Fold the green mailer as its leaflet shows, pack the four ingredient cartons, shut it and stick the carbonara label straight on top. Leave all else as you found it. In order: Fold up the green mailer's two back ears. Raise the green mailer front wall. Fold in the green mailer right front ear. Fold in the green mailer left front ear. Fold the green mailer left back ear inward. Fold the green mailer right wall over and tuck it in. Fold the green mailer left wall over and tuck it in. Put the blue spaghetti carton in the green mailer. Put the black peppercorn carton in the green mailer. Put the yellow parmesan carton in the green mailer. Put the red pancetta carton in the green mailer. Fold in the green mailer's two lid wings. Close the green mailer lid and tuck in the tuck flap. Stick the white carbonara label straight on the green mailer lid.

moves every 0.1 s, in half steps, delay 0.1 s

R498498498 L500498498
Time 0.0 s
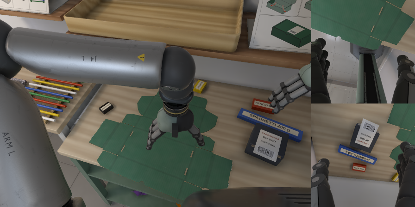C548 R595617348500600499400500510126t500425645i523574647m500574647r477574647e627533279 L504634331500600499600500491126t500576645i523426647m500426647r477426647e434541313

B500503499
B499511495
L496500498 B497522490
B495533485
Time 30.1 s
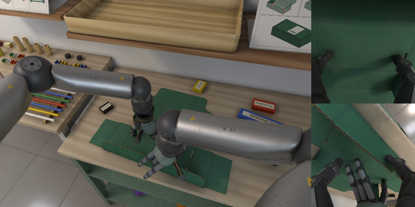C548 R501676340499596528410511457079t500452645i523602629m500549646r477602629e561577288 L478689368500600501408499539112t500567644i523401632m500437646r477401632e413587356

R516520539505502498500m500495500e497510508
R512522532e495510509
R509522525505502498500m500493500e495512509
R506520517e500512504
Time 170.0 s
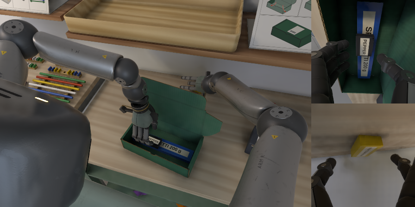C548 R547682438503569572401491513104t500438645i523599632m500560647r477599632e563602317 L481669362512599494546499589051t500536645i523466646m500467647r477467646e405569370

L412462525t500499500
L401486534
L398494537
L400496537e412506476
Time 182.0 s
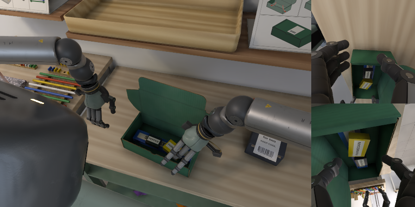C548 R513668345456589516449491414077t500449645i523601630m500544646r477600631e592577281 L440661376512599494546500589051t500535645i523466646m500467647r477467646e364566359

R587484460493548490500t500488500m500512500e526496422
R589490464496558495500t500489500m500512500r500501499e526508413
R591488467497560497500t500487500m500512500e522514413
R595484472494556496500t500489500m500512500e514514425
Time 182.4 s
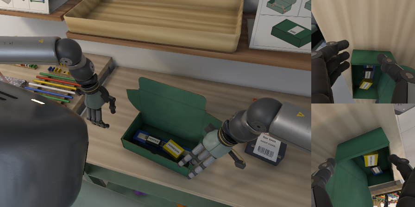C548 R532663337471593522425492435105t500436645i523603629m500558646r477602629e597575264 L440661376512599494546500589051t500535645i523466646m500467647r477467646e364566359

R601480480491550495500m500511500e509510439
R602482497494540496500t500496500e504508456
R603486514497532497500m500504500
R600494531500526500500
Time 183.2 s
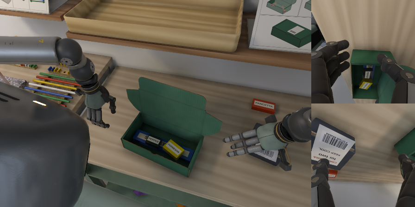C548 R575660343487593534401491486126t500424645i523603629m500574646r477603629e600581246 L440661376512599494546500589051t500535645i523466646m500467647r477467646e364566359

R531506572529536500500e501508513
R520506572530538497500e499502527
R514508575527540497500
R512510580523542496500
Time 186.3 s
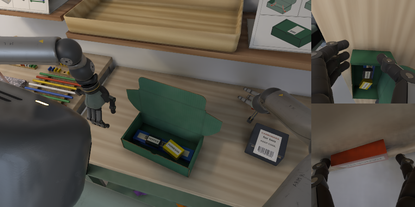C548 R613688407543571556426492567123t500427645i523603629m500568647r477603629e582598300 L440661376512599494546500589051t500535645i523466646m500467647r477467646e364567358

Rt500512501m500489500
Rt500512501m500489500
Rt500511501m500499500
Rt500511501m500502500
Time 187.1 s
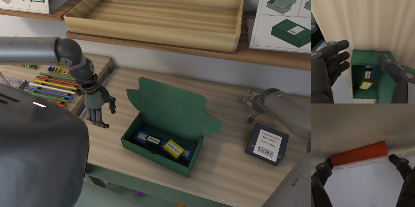C548 R613688407543571556426493567100t500436644i523602630m500555646r477602629e582599300 L440661376512599494546500589051t500535645i523466646m500467647r477467646e364567358

Rt500525503i500494505m500465496r500494505
Rt500529501i500494505m500464495r500494505
Rt500526501i500494505r500493505
R497504497i500493505r500493505
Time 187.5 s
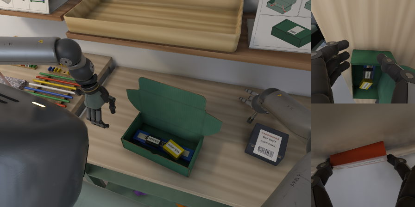C548 R613688407543571556426493567096t500437645i523595635m500551647r477596635e582599300 L440661376512599494546500589051t500535645i523466646m500467647r477467646e364567358

R494492496i500493504m500462494r500494504
R489480496i500497502r500494504
R489468496i500496502
R491466495501500502500i500495503
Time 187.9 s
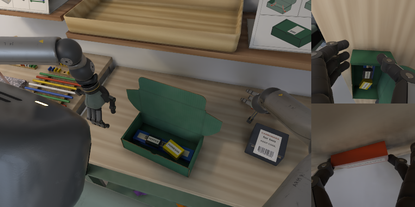C548 R612687406542571556426492567094t500440645i523588640m500552647r477588640e583598299 L440661376512599493546500589051t500535645i523466646m500467647r477467646e364567358

R494476496i500496502
Ri500496502
R499498498
Ri500497501
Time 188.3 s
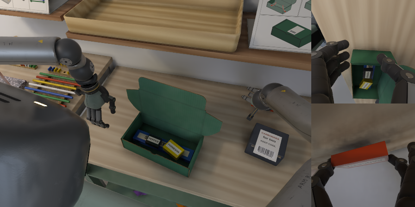C548 R611683406542572556426491566094t500440645i523584643m500553647r477585642e584595298 L440661376512599494546500589051t500535645i523466646m500467647r477467646e363567358

R498496495i500497501m500460494
R486486484i500497501m500461494e504486498
R472474471i500497501
R453460455
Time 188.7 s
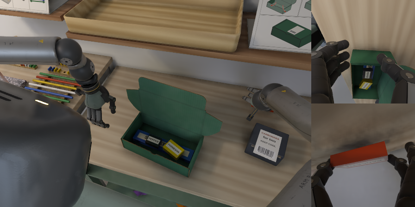C548 R610682405542572556426492567093t500440645i523580644m500552647r477585642e584594297 L440661376512599493546500589051t500535645i523466646m500467647r477467646e364566358

R440448440500502500500
R439436433
R446436430e519462459
R452440423495494504500e521462449
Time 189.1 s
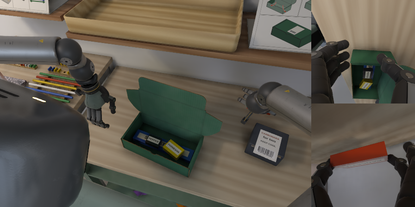C548 R598672394542572556426491567093t500440645i523578645m500552647r477585642e590587288 L440661376512599493546500589051t500535645i523466646m500467647r477467646e364566359

R459444415488484508500e526468431
R470456415484474509500e529480419
R476466414481466511500e527490411
R482476416481462511500e522496413
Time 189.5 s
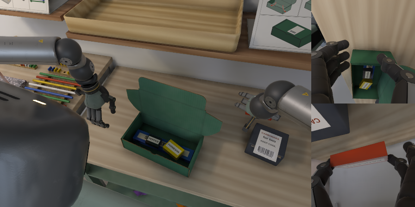C548 R589661377533577555420492559093t500440645i523578645m500552647r477585642e596580273 L440661376512599494546500589051t500535645i523466646m500467647r477467646e364566358

R484482417479460512500
R482484416478458510500
R476486414477460508500
R466488410476462504500
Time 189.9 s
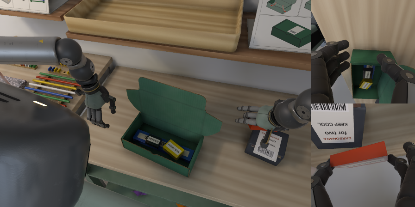C548 R584657359510586549407491535093t500440645i523578645m500552647r477585642e600581254 L440661376512599494546500589051t500535645i523466646m500467647r477467646e364567358

R453492411476464504500
R436498417477474504500e500494485
R421502428481484502500e498486501
R408504447486492502500e497480521
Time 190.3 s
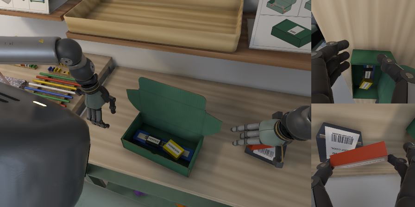C548 R574656340496593536401492512093t500440645i523578645m500552647r477585642e600581245 L440661376512599494546500589051t500535645i523466646m500467647r477467646e364566359

R400506464490498502500e493476543
R394506485492502501500e489468569
R393504501496504502500e481462588
R394502518501506502500
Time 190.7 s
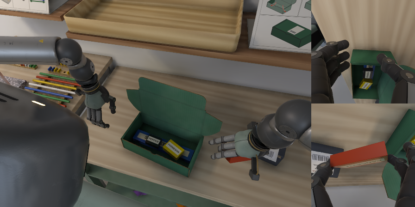C548 R553657332495596528401492510093t500440645i523578645m500552647r477585642e599576253 L440661376512599494546500589051t500535645i523466646m500467647r477467646e364566359

R395502530504508500500
R398504536509512500500
R397506540514518498500e436466624
R402510540520522495500e411466633
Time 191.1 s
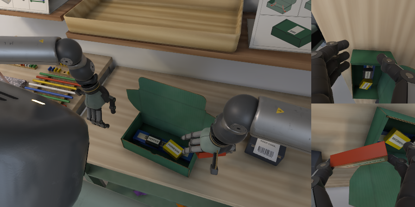C548 R531658339497595531402492517093t500440645i523578645m500552647r477585642e591569277 L440661376512599494546500589051t500535645i523466646m500467647r477467646e364566359

R402512540523526494500e386472640
R403514538525528493500e361480638
R409516537527528492500e339486624
R421516529523524494500e335478591
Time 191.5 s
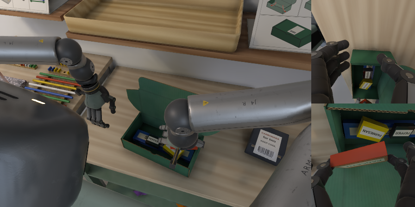C548 R510661348510589545406493534093t500440645i523578645m500552647r477585642e566562307 L440661376512599494546500589051t500535645i523466646m500467647r477467646e364566359

R437512522520518495500e347468554
R466506511512510497500e403476524
R491500500504504500500
hold
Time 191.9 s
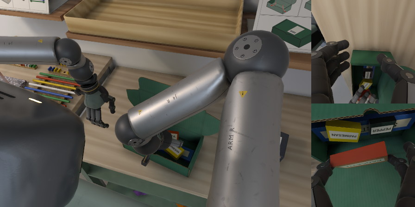C548 R497663355521581555411492545093t500440645i523578645m500552647r477585642e535557321 L439661376512599494546500589051t500535645i523466646m500467647r477467646e364566359

hold
hold
hold
R493510503e481496502
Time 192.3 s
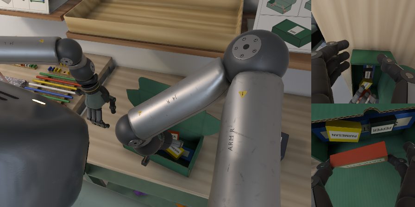C548 R497663354520581556412491546093t500440645i523578645m500552647r477585642e535556321 L440661376512599494546500589051t500535645i523466646m500467647r477467646e364566359

R490522507e468496506
R493534508e473512512
R496542506500500500500
R501538502
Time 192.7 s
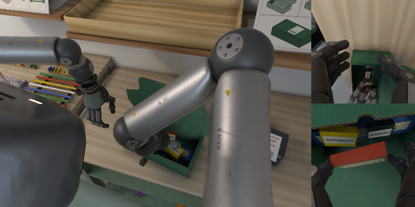C548 R495668356521580556412491546093t500440645i523578645m500552647r477585642e530557322 L440661376512599494546500589051t500535645i523466646m500467647r477467646e364566359

R502528499
R501522497
R501520497t500517502m500471498
R501512497t500506501m500490500
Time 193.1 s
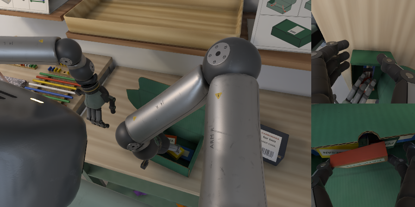C548 R496675357521581556411491546093t500440645i523578645m500552647r477585642e528562325 L440661376512599494546500589051t500535645i523466646m500467647r477467646e364566359

R501506497t500499500m500501500
hold
Rt500499500
Rm500499500
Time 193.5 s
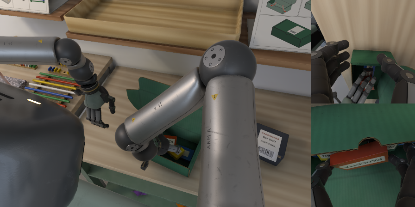C548 R496677357522580556411493546097t500439644i523578645m500554646r477585642e527564326 L440661376512599494546500589051t500535645i523466646m500467647r477467646e364566359

Rt500496501m500502500
Rt500492501i500508496m500508500r500506496
Rt500489501i500514493m500513500r500509494
Rt500487499i500514492m500509500r500509493
